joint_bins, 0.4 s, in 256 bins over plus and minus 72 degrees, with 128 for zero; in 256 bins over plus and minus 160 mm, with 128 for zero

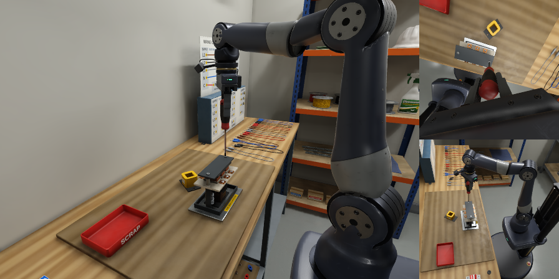R joints 26 18 66 0 95 123, 442 -183 318, 0 0 -100, 52 -86 0, 33. Torso joints 480. Base. Camera 194 477 489, 39 -85 -36, -91 -42 -1

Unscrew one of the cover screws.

128 127 129 128 127 40 0 128 128 128 128
